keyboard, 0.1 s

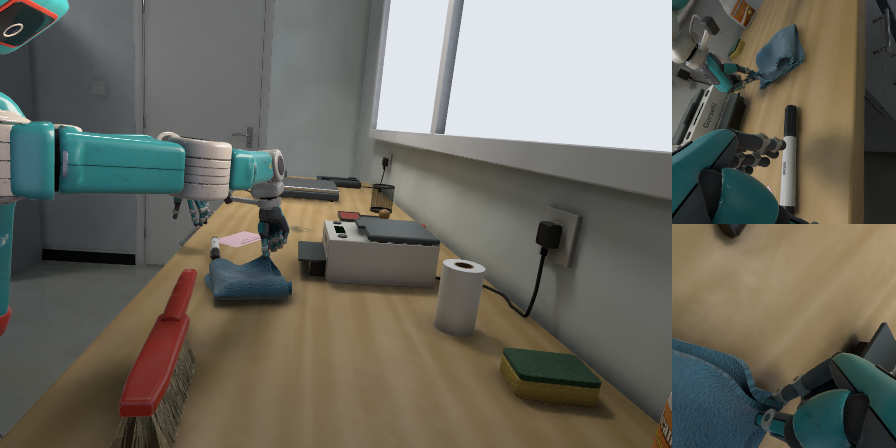R -105 243 743, 8 81 -58, 18 56 81, 0, tips 10 23 83, 11 34 83, 4 29 42, -6 27 38, -14 27 34. L -306 225 895, 0 100 0, -83 0 56, 63, tips 10 8 81, 14 -68 82, 3 -70 83, -9 -70 81, -18 -67 68. Camera 287, 2 22 97, 100 -9 0

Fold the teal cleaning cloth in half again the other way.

R> r4 s4 i1 q1 j1
